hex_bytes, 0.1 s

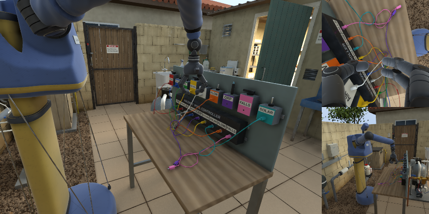R 187 232 913, 5 100 3, -100 5 1, 30, tips 0 -27 158, 15 25 160, -15 26 160. Base. Camera 550, 1 33 94, 100 -2 0

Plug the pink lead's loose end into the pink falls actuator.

8DC89688C8087EF647CCA800800800800800800800800800800800800
